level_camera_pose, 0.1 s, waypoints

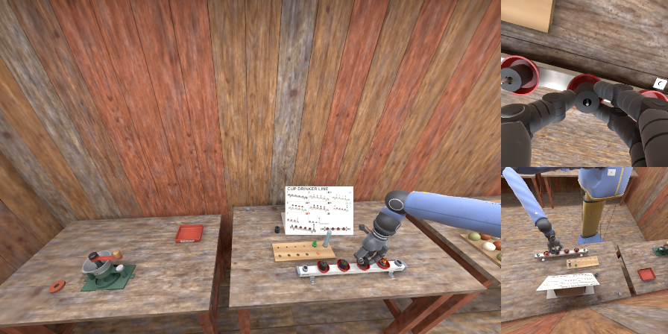R 542 782 475, -1 100 1, 97 0 24, 19, tips 0 -21 176, 15 21 178, -15 21 178. Base. Camera 887, 0 49 87, 100 1 0
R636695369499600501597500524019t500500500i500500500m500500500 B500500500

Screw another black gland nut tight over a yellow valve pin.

R636696369500600501600500499005t500514495i500490497m500489497
